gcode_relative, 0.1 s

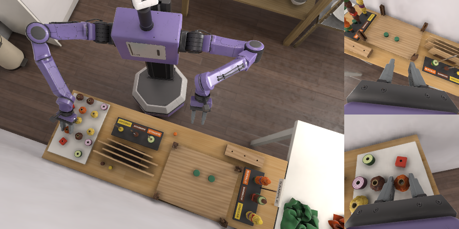R 573 -420 45, 65 -17 -74, -25 -97 0, 39. L 473 300 249, 67 0 -74, 0 -100 0, 39. Base. Camera 701 207 1303, -23 -3 -97, -12 99 0

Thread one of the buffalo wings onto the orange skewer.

T1 G91 G1 X-0.5 Y18.6 Z12.6 A0.0 B0.0 C0.0 S36.0
